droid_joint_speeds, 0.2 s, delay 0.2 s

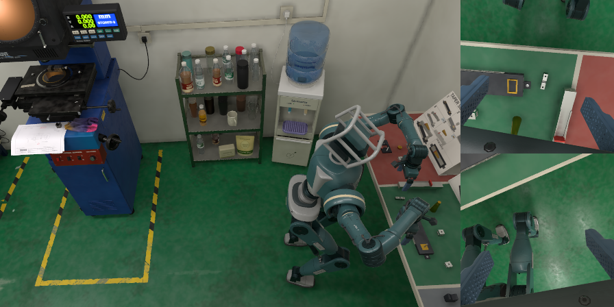R joints -9 118 33 128 -55 89 -132, 304 -285 208, 0 0 -100, 0 -100 0, 110. L joints 115 13 -83 98 -64 98 -91, 352 -15 235, 0 0 -100, 0 100 0, 110. Torso joints 335. Base. Camera -329 -1089 1654, -10 63 -77, 99 11 -3

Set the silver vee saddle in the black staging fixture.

[0.00, 0.00, 0.00, -0.01, -0.01, 0.00, -0.01, 0.00, 0.00, -0.01, 0.00, -0.01, 0.00, 0.00, 0.00, 0.00, 0.000, 0.051, -0.109, -0.18]
